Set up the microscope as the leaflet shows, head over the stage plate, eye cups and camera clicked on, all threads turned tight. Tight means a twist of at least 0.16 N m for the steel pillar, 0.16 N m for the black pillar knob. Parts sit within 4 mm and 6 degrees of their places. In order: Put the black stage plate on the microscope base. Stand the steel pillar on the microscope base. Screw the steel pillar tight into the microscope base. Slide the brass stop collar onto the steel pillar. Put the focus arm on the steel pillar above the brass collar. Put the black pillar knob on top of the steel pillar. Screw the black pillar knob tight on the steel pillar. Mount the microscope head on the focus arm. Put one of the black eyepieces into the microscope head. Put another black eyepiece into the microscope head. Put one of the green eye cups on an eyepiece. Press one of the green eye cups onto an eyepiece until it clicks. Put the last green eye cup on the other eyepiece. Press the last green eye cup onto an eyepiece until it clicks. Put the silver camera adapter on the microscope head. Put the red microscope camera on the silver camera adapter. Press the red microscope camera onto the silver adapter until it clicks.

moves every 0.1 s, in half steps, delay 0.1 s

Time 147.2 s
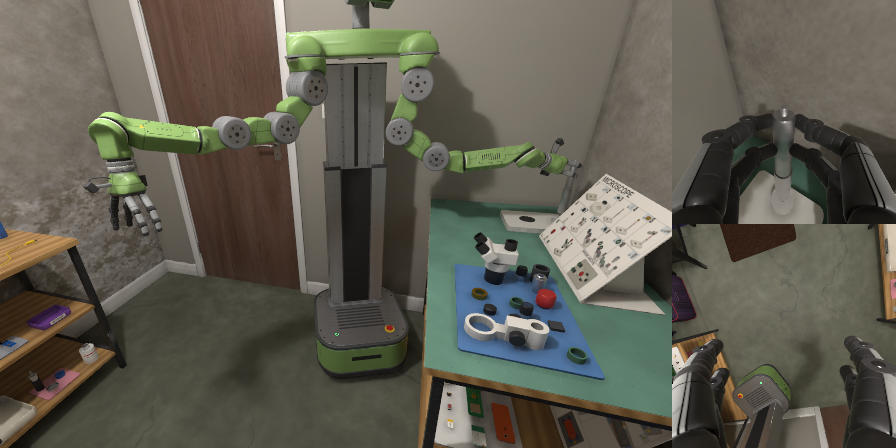C525 R354588449504599486413511549126t518426647i518574647m482574647r482426647e412535505 L722586552592531524525501403017t519516645i518483646m482485645r482514645e589570555

hold
hold
hold
Li500546467r500463477
hold
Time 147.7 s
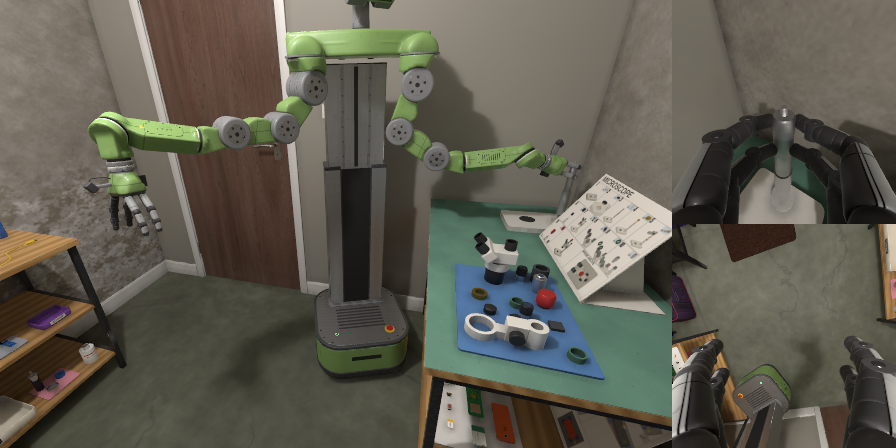C525 R354588449504599486413511549126t518426647i518574647m482574647r482426647e412535505 L722587552592531524525501403017t519516645i518483646m482486645r482514645e589570555

L499498502
hold
L499500502
hold
L501502503
L501506503
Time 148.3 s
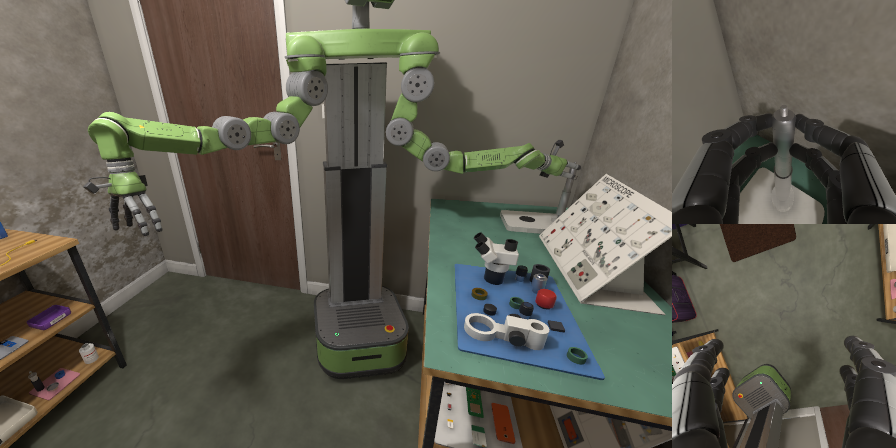C525 R354588449504599486413511549126t518426647i518574647m482574647r482426647e412535505 L721587552592531524525501403017t519516645i518483646m482486645r482514645e589570555

L499510502
L499512502
L499506502
hold
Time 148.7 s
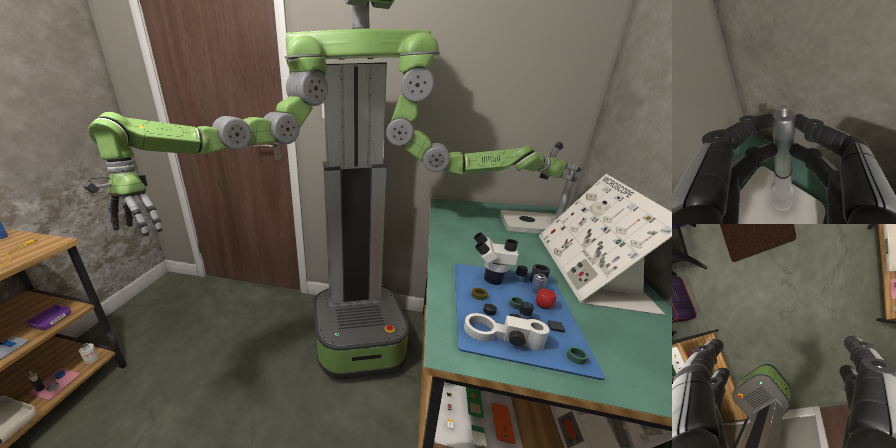C525 R354588449504599486413511549126t518426647i518574647m482574647r482426647e412535505 L722590552592531524524501403017t519516645i518483646m482486645r482514645e589571555

Lt500468481i500544470m500541472r500460472
hold
L501500503t500486493i500527487m500523488r500477488
Lt500519499i500489500m500490499r500509499
Li500491499m500492498r500508498
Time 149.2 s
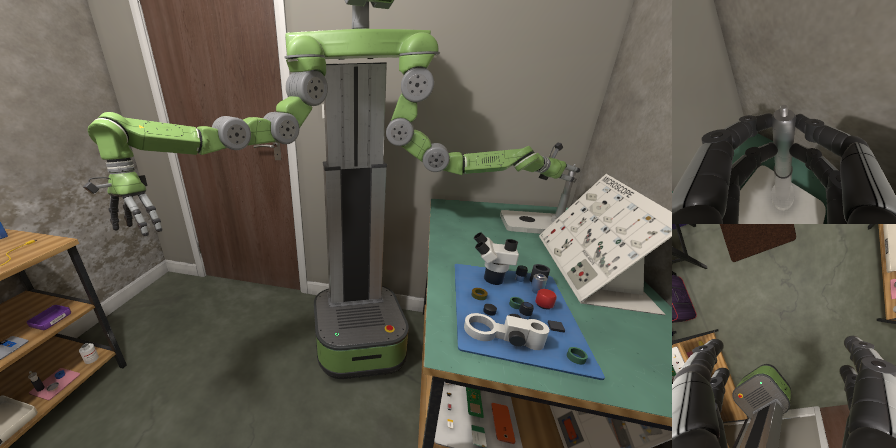C525 R354588449504599486413511549126t518426647i518574647m482574647r482426647e412535505 L721590552592531524525501403019t519517645i518483646m482486645r482514645e589571555

Lt500519499m500492498r500508498
L502506501499500502500t500505501i500489500m500487501r500512500
Lt500497502i500494501m500490503r500510503
Lt500494502i500497501m500493503r500507503
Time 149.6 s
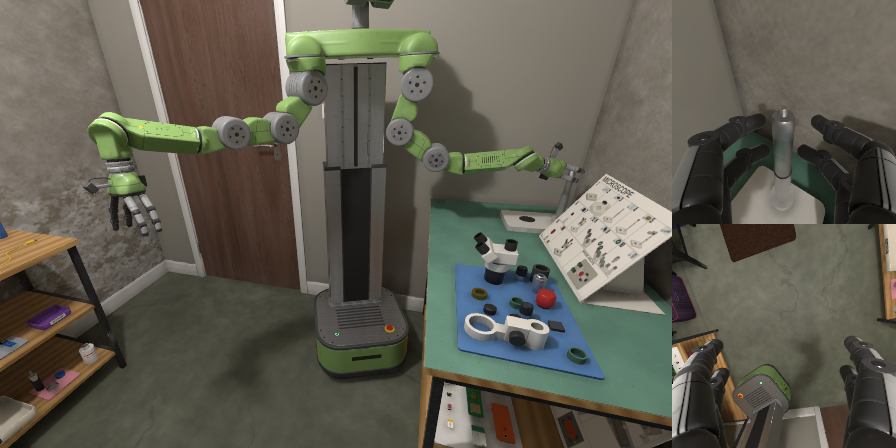C525 R354588449504599486413511549126t518426647i518574647m482574647r482426647e412535505 L721590551592531524524501403048t519535645i518471645m482474643r482526643e589571555

Lt500495501i500501501m500498502r500502502
Lr500499501
Lm500501501r500499501
L501500503
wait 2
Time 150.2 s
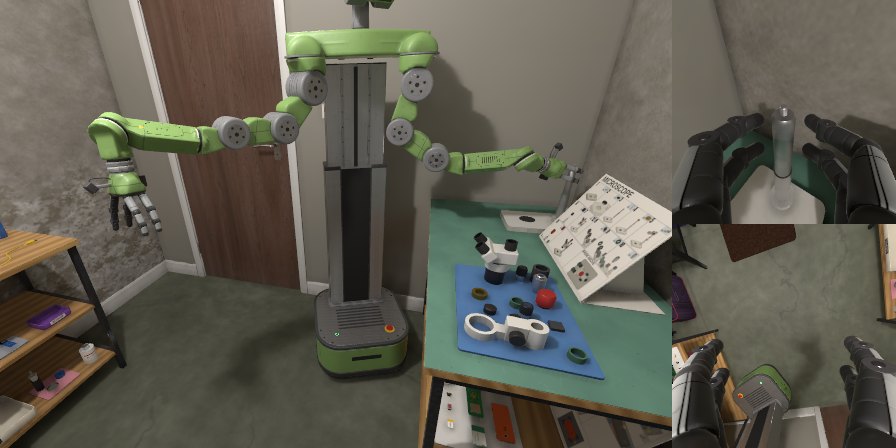C525 R354588449504599486413511549126t518426647i518574647m482574647r482426647e412535505 L721590552592531524524501403043t519529646i518471646m482470647r482530646e589571555

hold
hold
hold
L502502501
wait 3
L502498504497500515500
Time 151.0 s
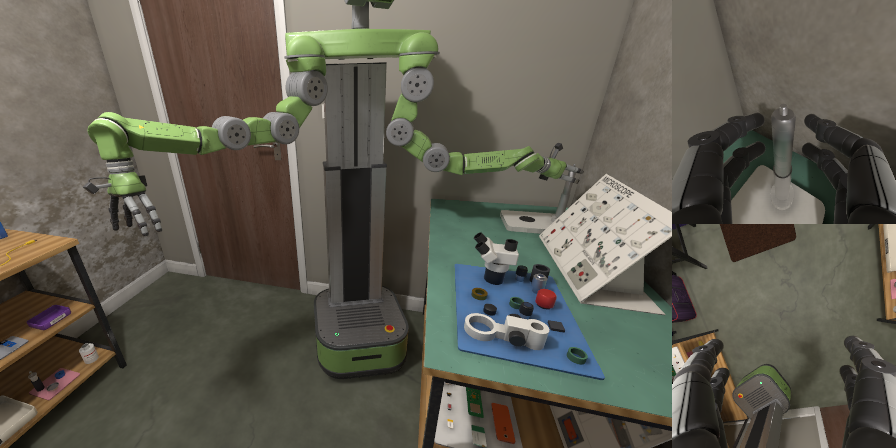C525 R354588449504599486413511549126t518426647i518574647m482574647r482426647e412535505 L722590552592531524525501403043t519529646i518471646m482471647r482530646e589571555

L502496504493500532500
L502492504487500547500
L501494503485500558500
L502488501484500566500
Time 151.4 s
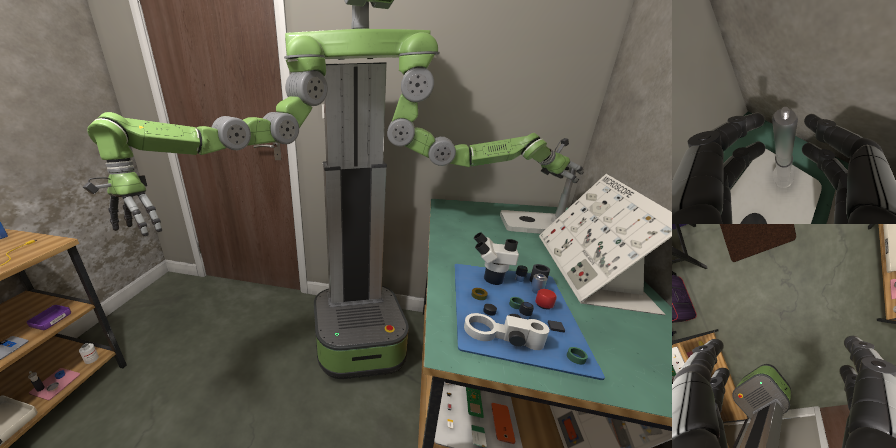C525 R354588449504599486413511549126t518426647i518574647m482574647r482426647e412535505 L721590552582553521525501403043t519529646i518471646m482471647r482530646e594565554

L500490500482500572500
L502486501479500573500
L501486503480500571500
Re500498500 L501484503482500565500e618404505
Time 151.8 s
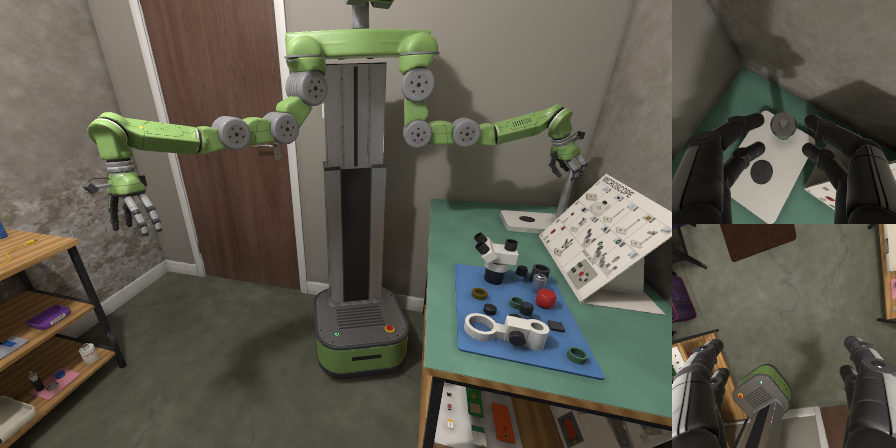C525 R354588449504599486413511549126t518426647i518574647m482574647r482426647e412535505 L720589551547588512524501403043t519529646i518471646m482471647r482530646e613548554

Re500496500 L499484502483500561500e614416507
L500484500484486552500
L501482498482464544500
L503484495483444535500
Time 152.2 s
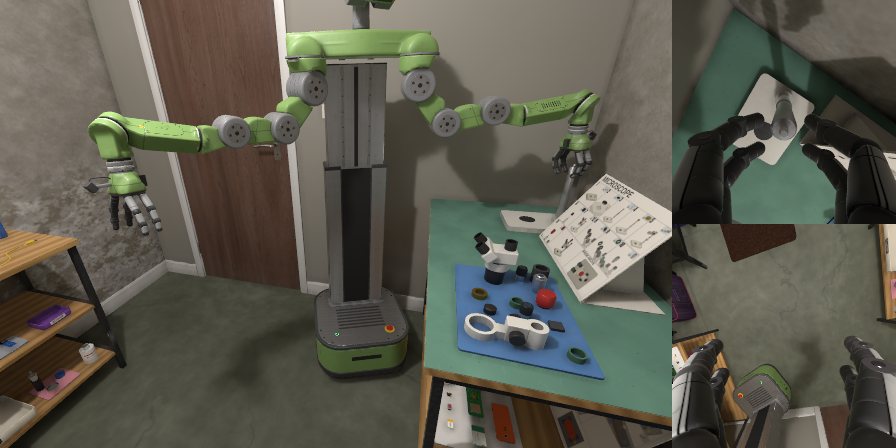C525 R355588449504599486413511549126t518426647i518574647m482574647r482426647e412534505 L719587551507600503530500405043t519529646i518471646m482471647r482530646e636529555

L507486493489420519500
L508492491495400507500
L510498492498390499500
L513498495499388497500
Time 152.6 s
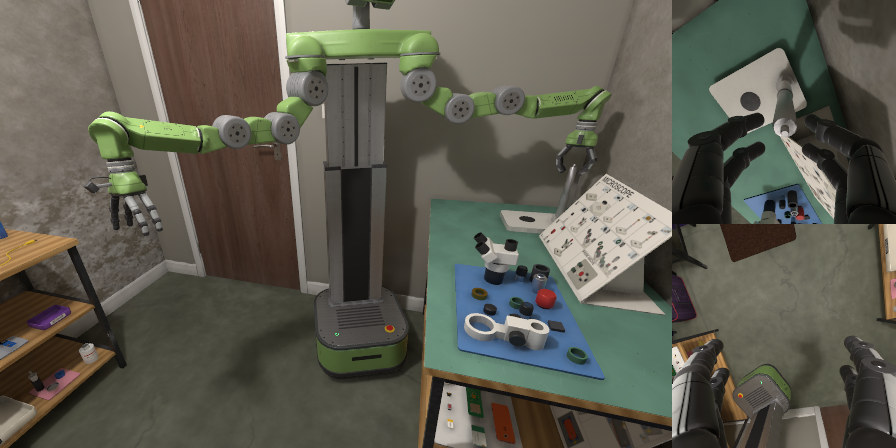C525 R355588449504599486413511549126t518426647i518574647m482574647r482426647e412534505 L720585549495600495579501439043t519529646i518471646m482471647r482530646e646521556

L515498496498388499500
L516500499500388500500
L515500503500386500500
L514498507500386500500
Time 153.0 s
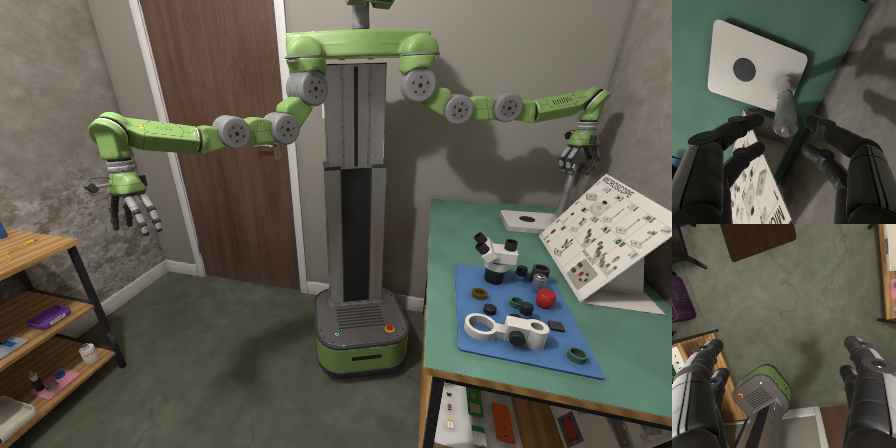C525 R354588449504599486413511549126t518426647i518574647m482574647r482426647e412534505 L723585548500600493600500504043t519529646i518471646m482471647r482530646e646527556

L512500511498386499500
L511498512500388500500
L509498516500388500500
L509496516501386498500
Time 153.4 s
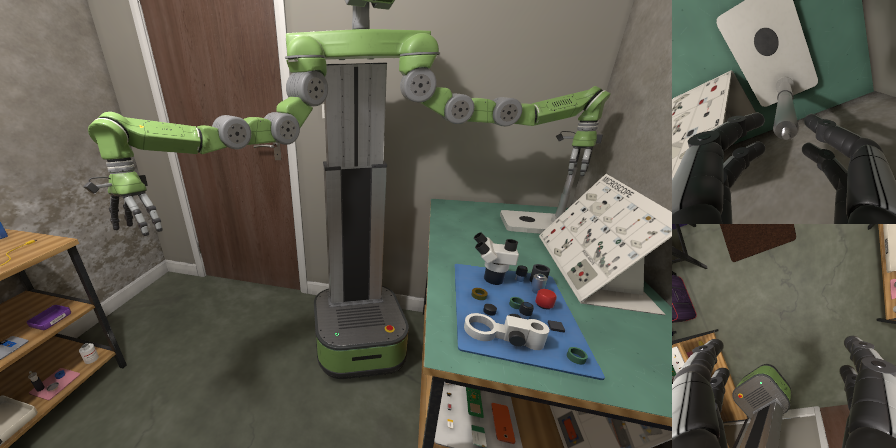C525 R354588449504599486413511549126t518426647i518574647m482574647r482426647e412534505 L726585550505600496558500582043t519529646i518471646m482471647r482530646e646530556

L503500517500386500500
L500500517500386500500
L496500517500388500500
L493498517500388500500
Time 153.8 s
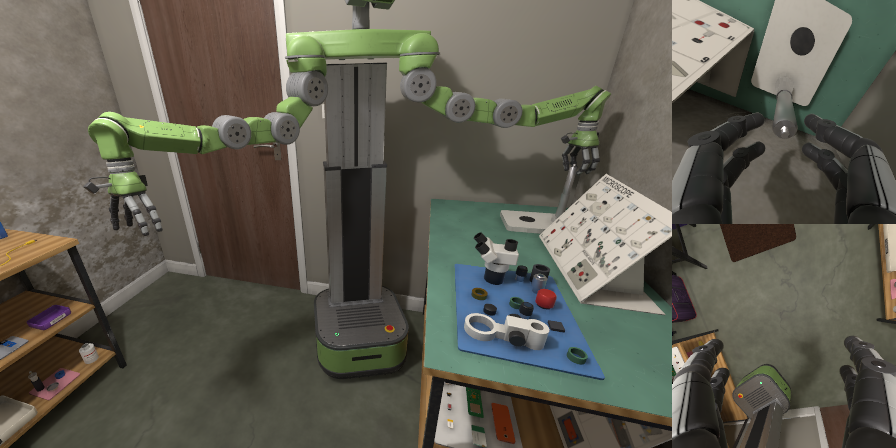C525 R355588449504599486413511549126t518426647i518574647m482574647r482426647e412534505 L727585553507600501490500600043t519529646i518471646m482471647r482530646e647532556

L490498515498386499500
L488498514500386500500
L485500511500388500500
L484498509500388500500
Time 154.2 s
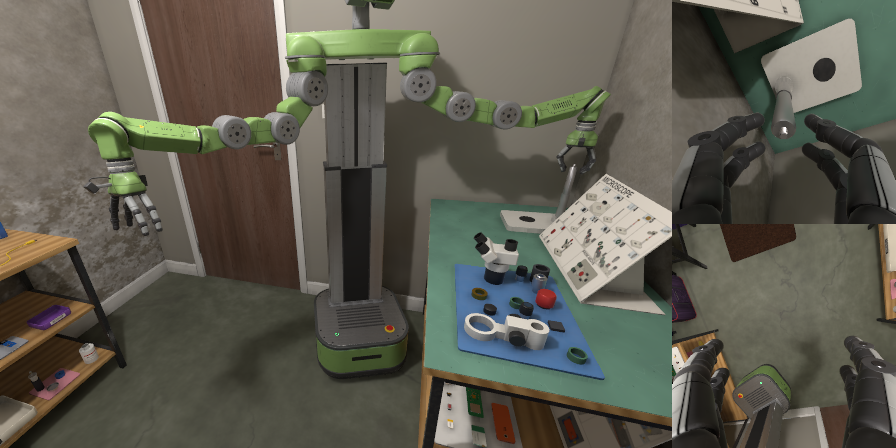C525 R354588449504599486413511549126t518426647i518574647m482574647r482426647e412534505 L726586556504600505421500562043t519529646i518471646m482471647r482530646e647533556

L482500505500386500500
L484498501500388500500
L486498500500402500500
L488498499500422500500
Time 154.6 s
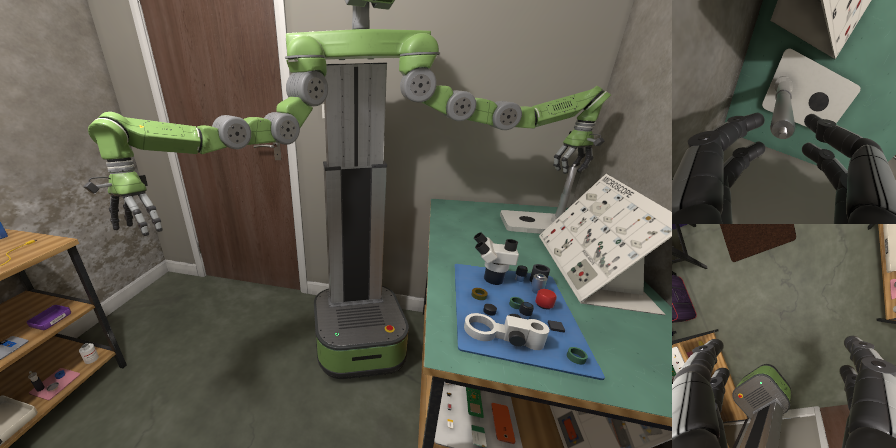C525 R355588449504599486413511549126t518426647i518574647m482574647r482426647e412534505 L722586556499600507401500486043t519529646i518471646m482471647r482530646e647534556

L493498500500456500500
L496500502500484500500
hold
hold
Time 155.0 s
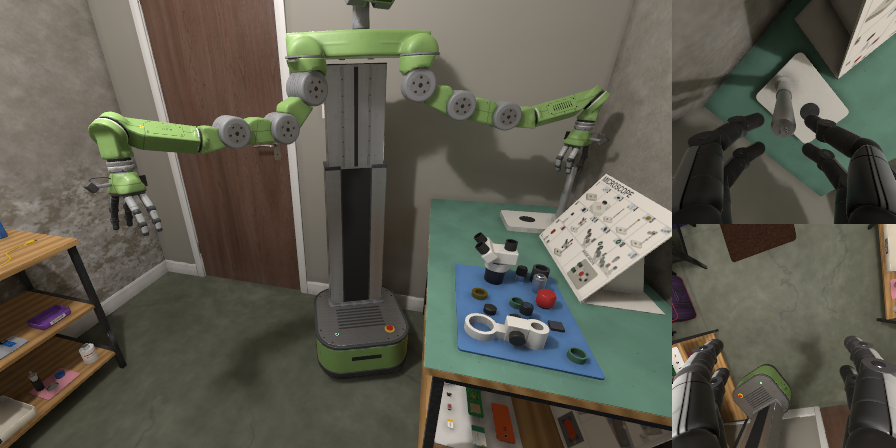C525 R354588449504599486413511549126t518426647i518574647m482574647r482426647e412534505 L721585556497600506413500451043t519529646i518471646m482471647r482530646e647534556

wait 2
L497498501
hold
L497498501
hold
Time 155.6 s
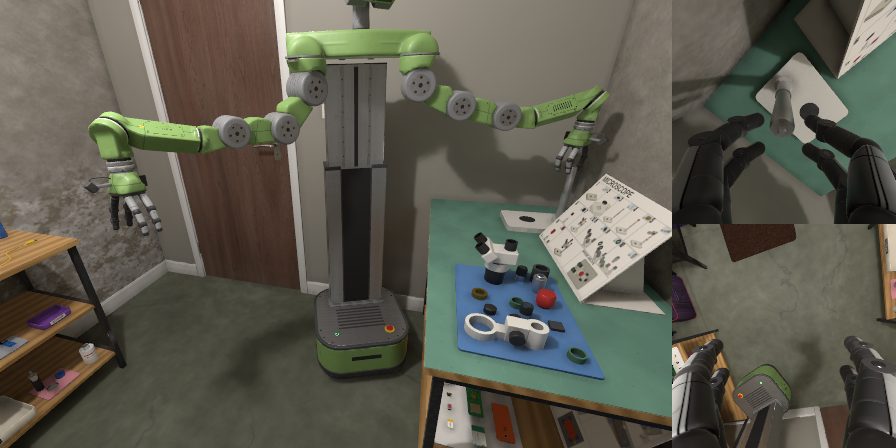C525 R355588449504599486413511549126t518426647i518574647m482574647r482426647e412534505 L721585556497600506413500451043t519529646i518471646m482471647r482530646e647534556

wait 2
Lt500495500i500505500m500506500r500495500
Lt500490500i500511500m500511500r500489500
Lt500489500i500512500m500512500r500488500
Lt500495500i500505500m500505500r500495500
Lt500493498i500512496m500512496r500488496
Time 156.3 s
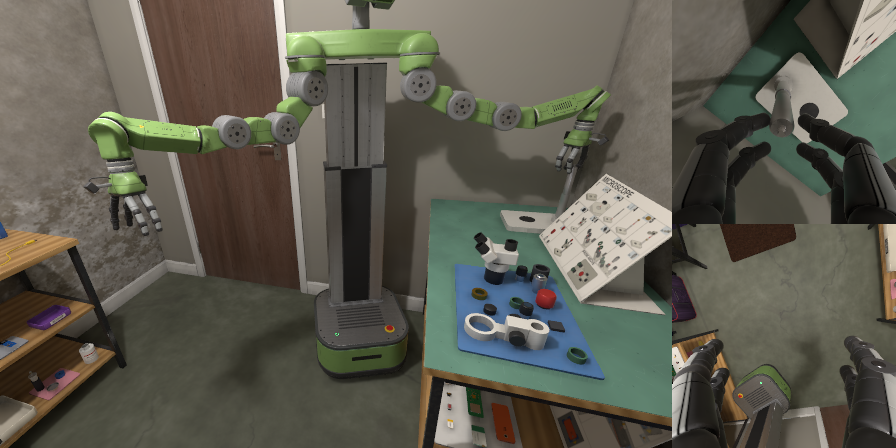C525 R355588449504599486413511549126t518426647i518574647m482574647r482426647e412534505 L721585556497600506413500451026t519520646i518478647m482479647r482521647e647534556

L499500502500504500500t500483492i500528486m500526487r500474487
L502498504500530500500t500474485i500541475m500537476r500463477
L507498505500562500500t500473484i500542473m500530479r500470480
L509496504500592500500m500526483r500474483
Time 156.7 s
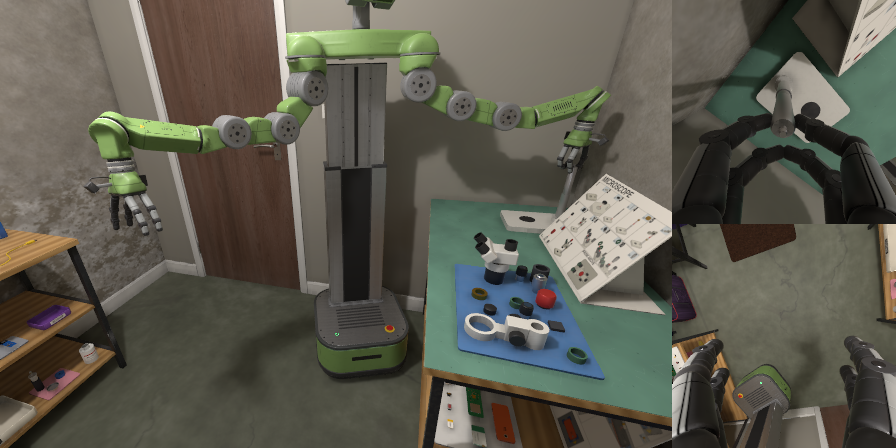C525 R355588449504599486413511549126t518426647i518574647m482574647r482426647e412534505 L721586556497600507409500458019t519516645i518481645m482495640r482505640e647534556

L513496502500610500500t500471484i500544472m500529481r500471481
L516496499498618499500t499470483i500546471m500530480r500470480
L514496497498620499500
L512496493500620500500
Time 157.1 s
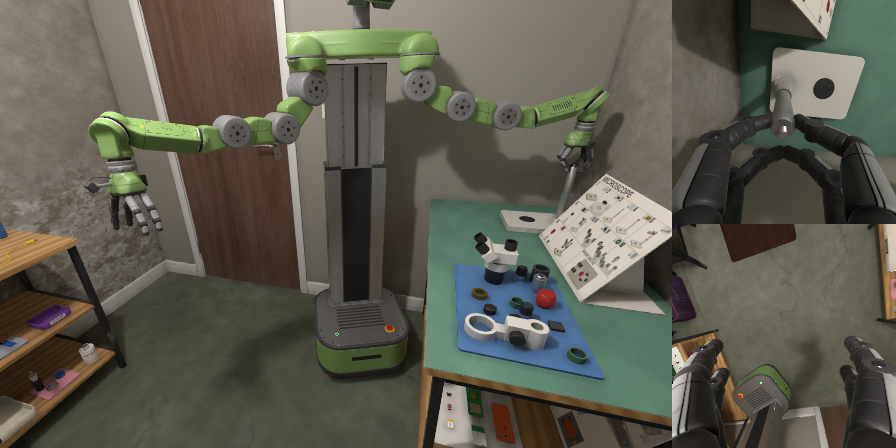C525 R355588449504599486413511549126t518426647i518574647m482574647r482426647e412534505 L724586557502600507405500530018t519515644i518482645m482495641r482505641e647534556

L510496490500620500500t500471485i500544473m500529481r500472481
L507496486500620500500
L505496486500620500500t501472485i500542475m500527482r500473483
L500496486500620500500t500473486i500541476m500526483r500474484
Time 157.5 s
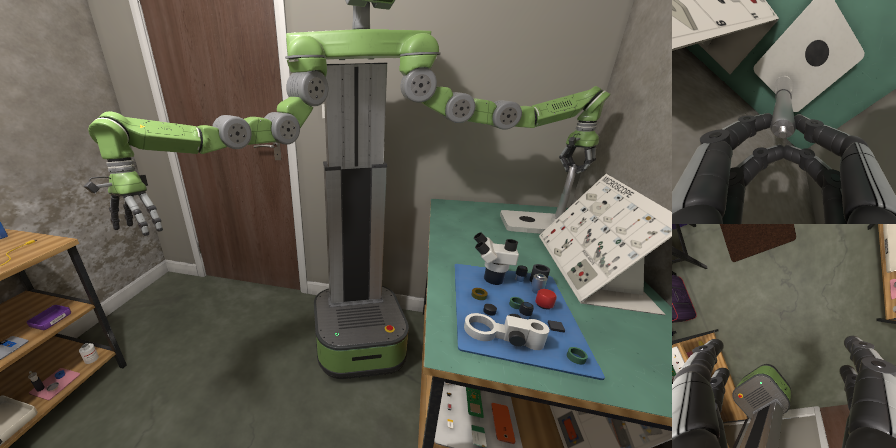C525 R355588449504599486413510549126t518426647i518574647m482574647r482426647e412534505 L727586555506600503450500587018t518516645i518482645m482495641r482505641e647533556

L497496483498620499500t500474486i500540477m500525484r500475484
L491496484498620499500t500474487i500539478m500524485r500476485
L490496486500620500500t500475487i500538479m500523485r500477485
L486496488500620500500i500537479m500523486r500477486
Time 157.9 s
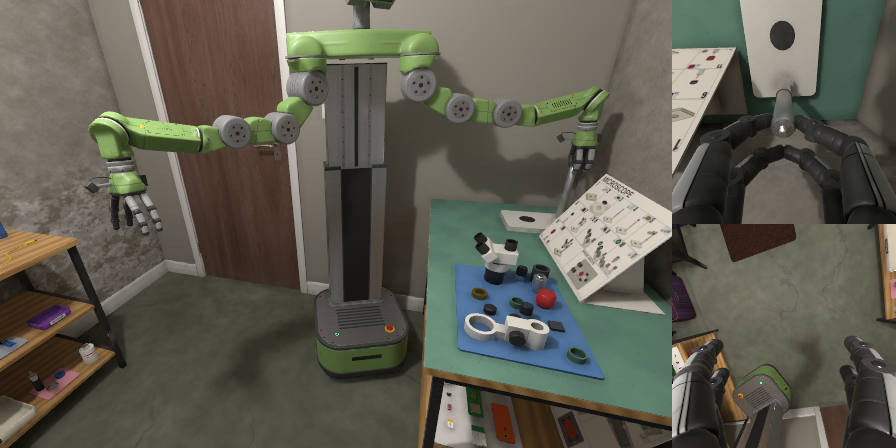C525 R355588449504599486413510549126t518426647i518574647m482574647r482426647e412534505 L727586551507600497543500590018t518516645i518482646m482495641r482505641e646532556

L484496491500620500500t500475488i500537480r500478487
L482496495500620500500t500476488i500536480m500522487
L481496496500620500500
L480496501500620500500i500536481r500479487
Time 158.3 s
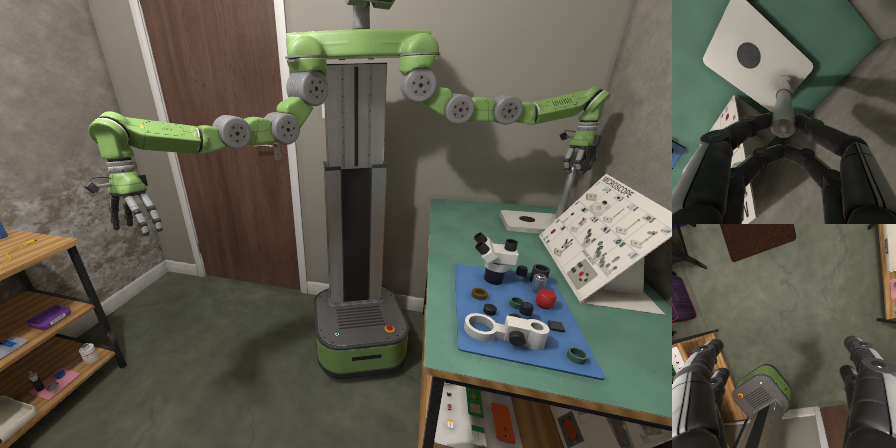C525 R355588449504599486413510549126t518426647i518574647m482574647r482426647e412534505 L725586548502600493596500527018t519516645i518482646m482495641r482505641e647528556

L481496504500620500500
L483496508500620500500
L483496510500620500500
L485496514500620500500t500477489i500535482m500521488r500479488
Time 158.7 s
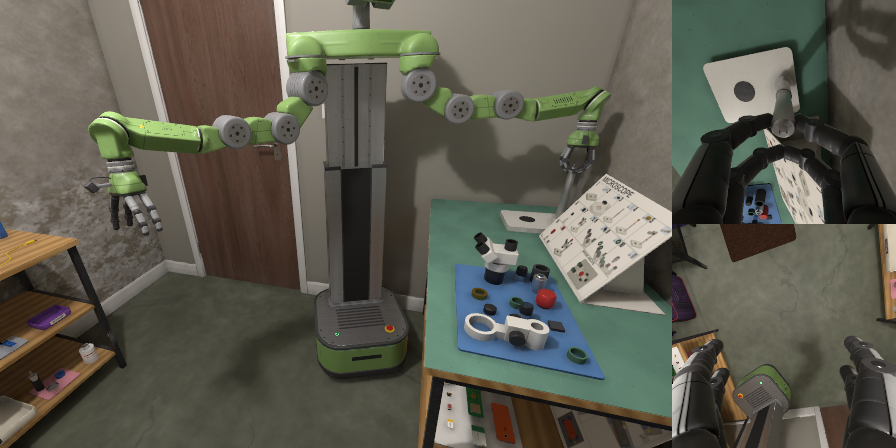C525 R355588449504599486413511549126t518426647i518574647m482574647r482426647e412534505 L721586548496600494583500444018t519516645i518482646m482495641r482505641e647524556

L489496517500620500500
L492496519500620500500
L495496518501618498500
L499496516501604498500
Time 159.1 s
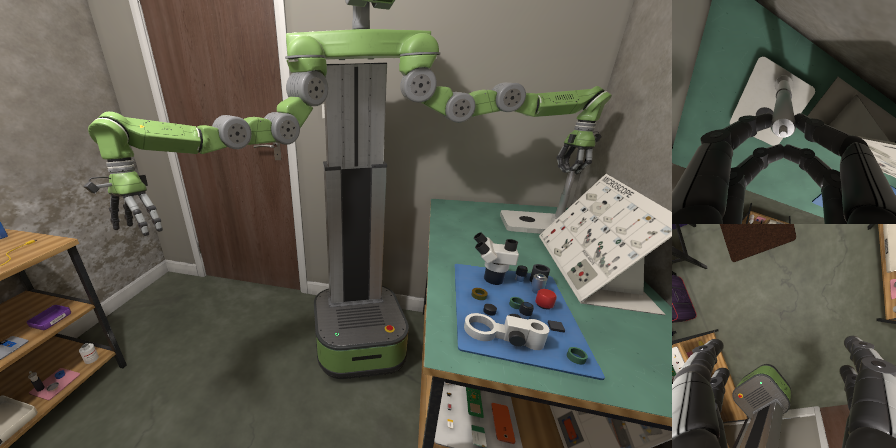C525 R355588449504599486413511549126t518426647i518574647m482574647r482426647e412534505 L719586551493600499512500401018t519516645i518482646m482495642r482505642e647517556

L501496513500584500500i500534482m500520488r500480488
L500496507500550500500t499478489
Lt499481491i500531485m500516491r500484491
Lt499487495i500522491m500508496r500492496
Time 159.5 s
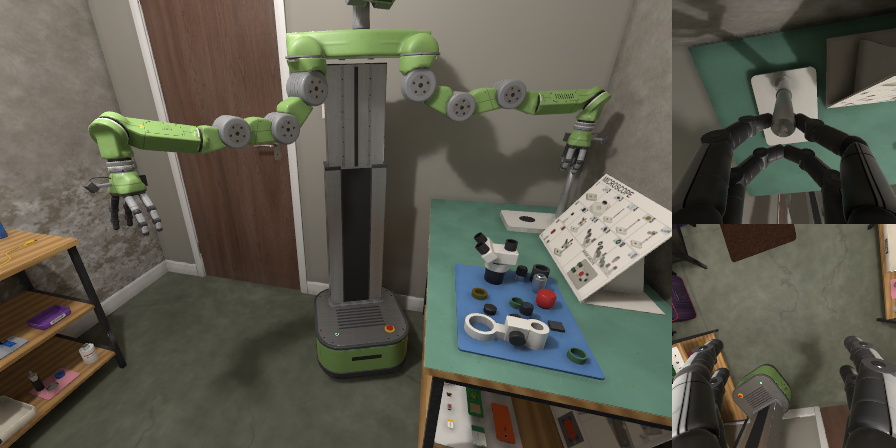C525 R355588449504599486413511549126t518426647i518574647m482574647r482426647e412534505 L719586554494600504455500411018t519516645i518482646m482495642r482505642e646516556

Lt500490497i500518494m500504499r500496499
Lt500491497i500515495m500504498r500496498
Re500498500 Lt500497499i500506498m500502499r500498499e500510500
Lt500500499i500500499m500501499r500499499
Re500498500 Lt500501499i500500499m500500499r500500499e499516502
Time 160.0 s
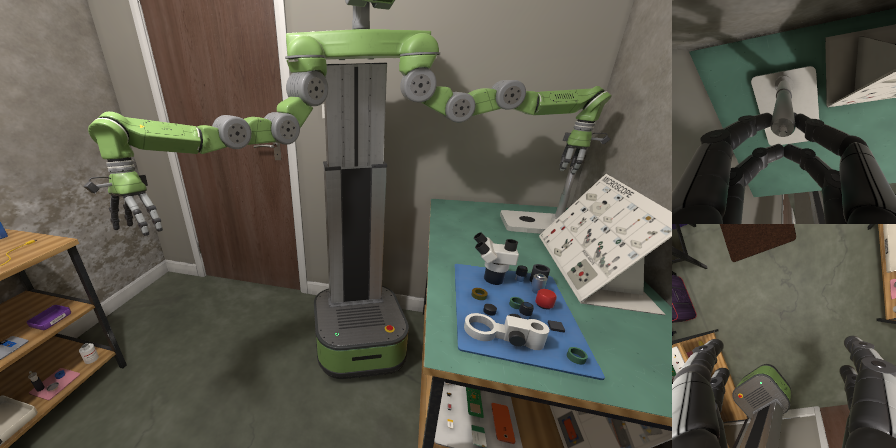C525 R355588449504599486413511549126t518426647i518574647m482574647r482426647e412534505 L719586554494600504454501411020t519517646i518481647m482494642r482507642e646517556

Lt500502500i500499500m500499500r500501500
Lt500502500i500499500m500498500r500502500
L499498502500496500500t500506500i500496499m500492501r500508501
L497500498500470500500t500507501i500494500m500486503r500514503
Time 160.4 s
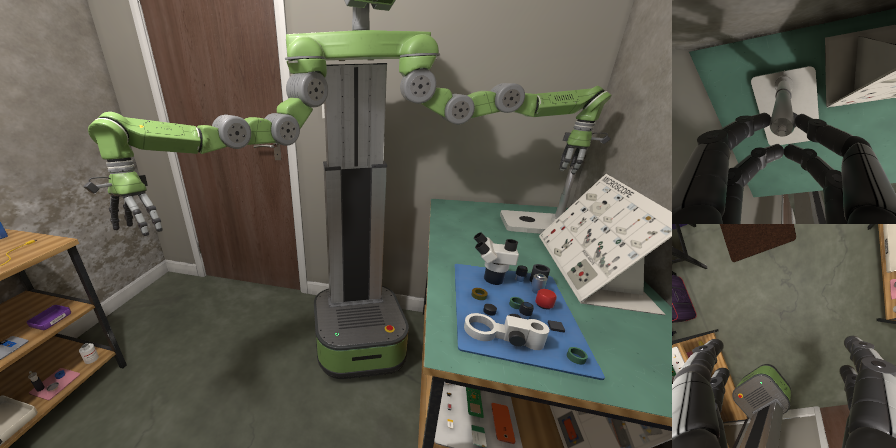C525 R354588449504599486413511549126t518426647i518574647m482574647r482426647e412534505 L719585554494600504454501411025t519519646i518478647m482493642r482508642e646519556

L496498495500438500500t500505501i500495500m500485503r500514503
L497500491497410501500i500498501m500489503r500511503
L499500487498392499500t500501500m500493501
L503500485500384500500i500501500m500496501
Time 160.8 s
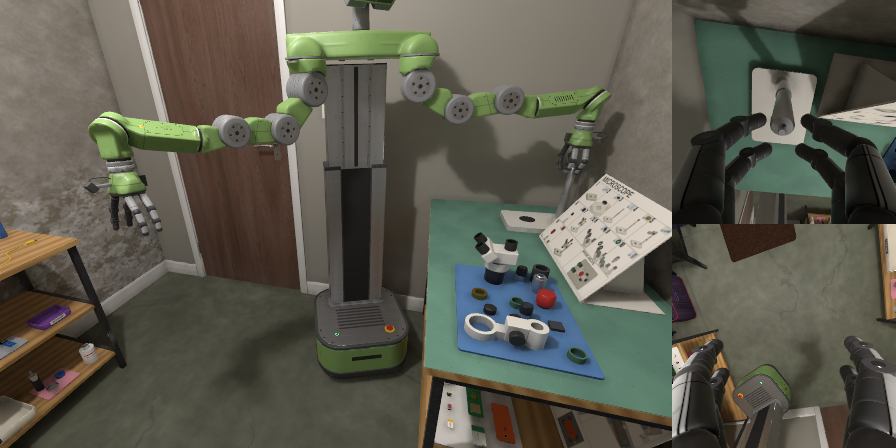C525 R354588449504599486413511549126t518426647i518574647m482574647r482426647e412534505 L719585553493600502481501402036t519525646i518473646m482479645r482521645e646521556

L507498486500382500500t500501500r500502500
L510498490500382500500r500501500
L510498492500382500500
L513498495500382500500
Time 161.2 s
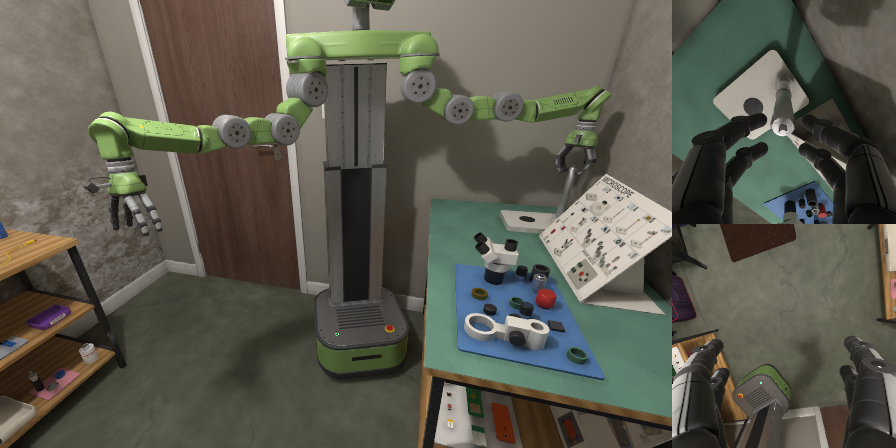C525 R354588449504599486413511549126t518426647i518574647m482574647r482426647e412534505 L720585549494600496560500420037t519526646i518474647m482474646r482526646e647527556

L515498496498382499500
L516500501498382499500
L515500506500382500500
L514498507500382500500
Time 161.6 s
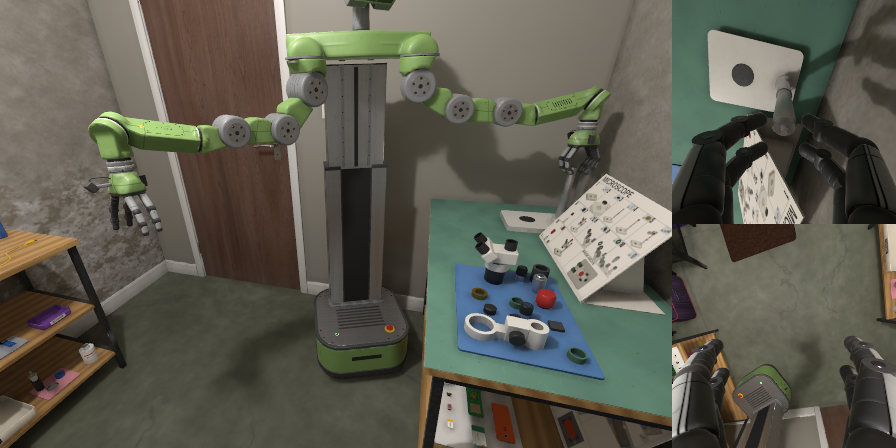C525 R354588449504599486413511549126t518426647i518574647m482574647r482426647e412534505 L723585548500600493600500502037t519526646i518474647m482474646r482526646e647531556

L513498509500382500500
L510498514500380500500
L509498516498382499500
L505500518498382499500
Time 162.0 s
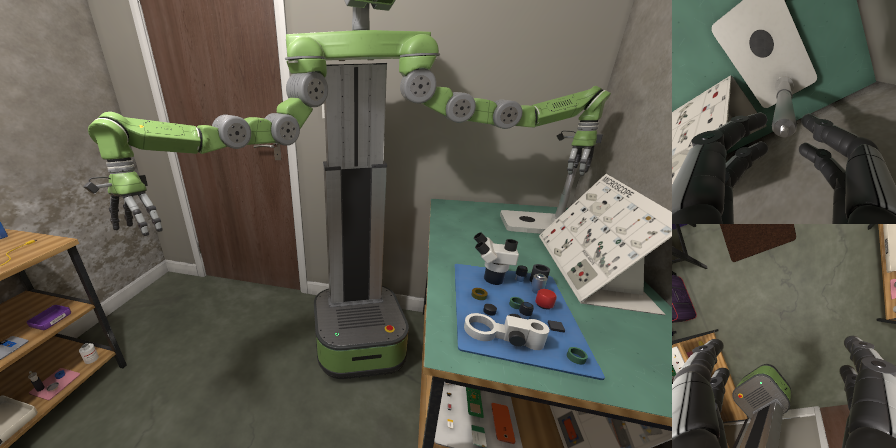C525 R355588449504599486413511549126t518426647i518574647m482574647r482426647e412534505 L726585549505600495573500569037t519526646i518474647m482474646r482526646e647533556

L502500518500382500500
L498498518500382500500
L495498518500382500500
L491498516500382500500
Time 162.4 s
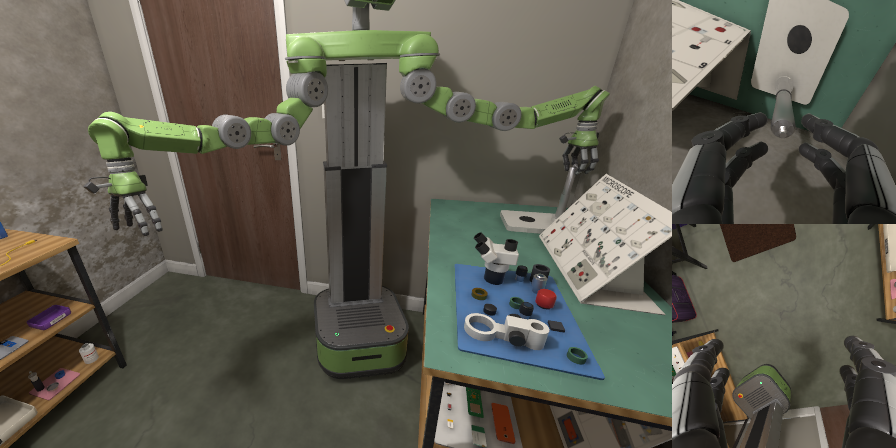C525 R355588449504599486413511549126t518426647i518574647m482574647r482426647e412534505 L727585553507600501486500599037t519526646i518474647m482474646r482526646e647535556

L488498514500382500500
L485498511500382500500
L483498510500382500500
L484498506500382500500
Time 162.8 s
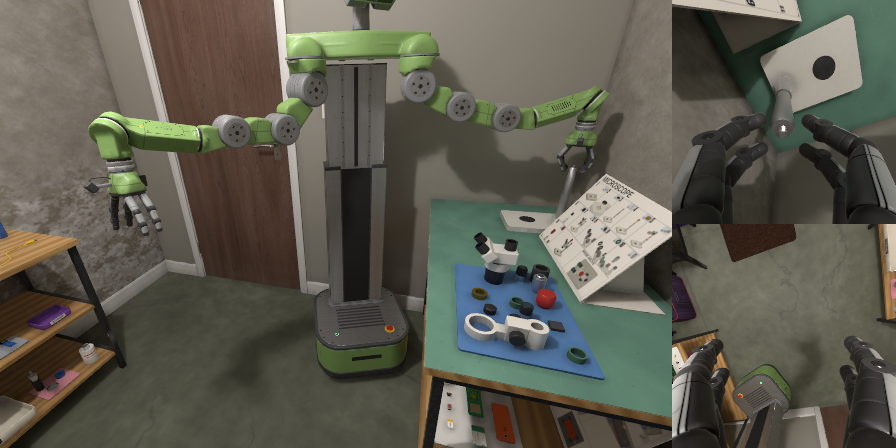C525 R355588449504599486413511549126t518426647i518574647m482574647r482426647e412534505 L726585556505600506423500564037t519526646i518474647m482474646r482526646e647536556

L483498503500384500500
L486500500500398500500
L488500499500418500500
L493498500498452499500
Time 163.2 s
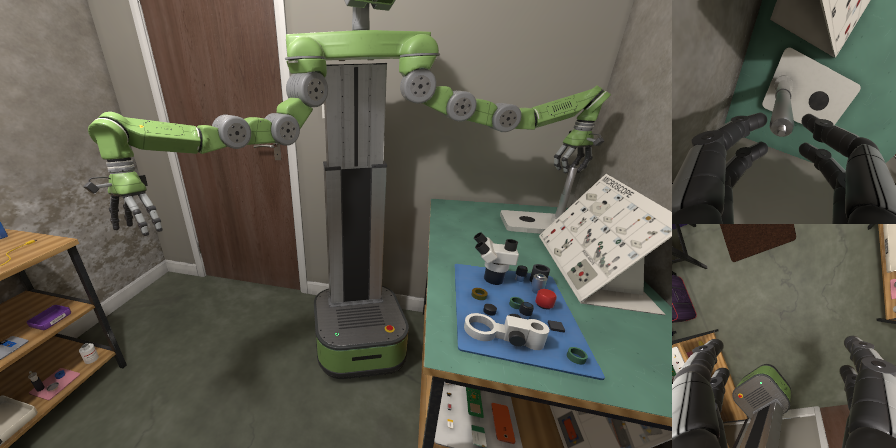C525 R354588449504599486413511549126t518426647i518574647m482574647r482426647e412534505 L722585556499600507402500479037t519526646i518474647m482474646r482526646e647535556

hold
hold
hold
Lt500495500i500506500m500505500r500495500
L497498501500500500500t500489500i500511500m500511500r500490500
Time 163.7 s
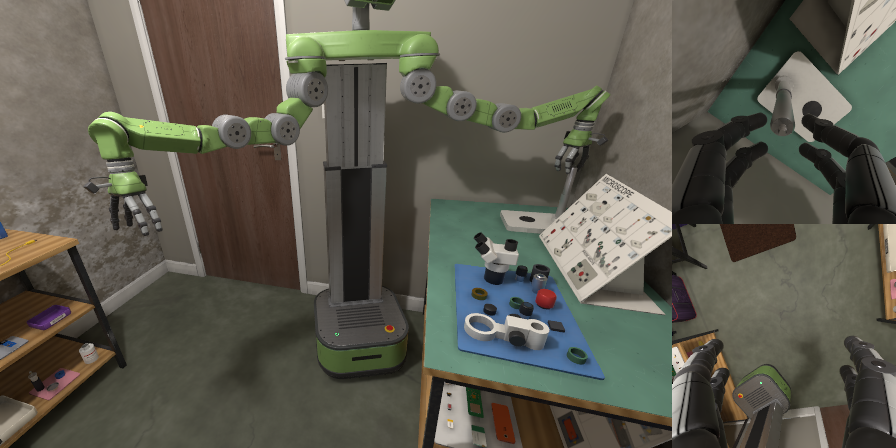C525 R354588449504599486413511549126t518426647i518574647m482574647r482426647e412534505 L721585556498600506409501458037t519526646i518474647m482474646r482526646e647536556

Lt500496500i500502500m500502500r500498500
L499500502t500492497i500514495m500513496r500487496
Lt500483492i500530486m500527487r500473487
L499498502499506502500t500472484i500543473m500541474r500460475
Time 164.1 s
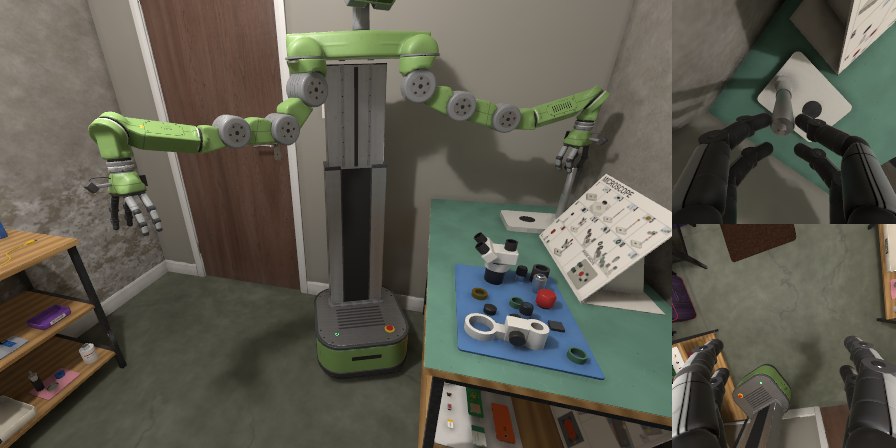C525 R355588449504599486413511549126t518426647i518574647m482574647r482426647e412534505 L721585556498600507409501458024t519519646i518479647m482480646r482520646e647536556

L501498503500530500500t500471483i500544471m500532477r500468478
L505496503500560500500t500469483i500546470m500530480r500470480
L511496502500590500500
L513496502500610500500
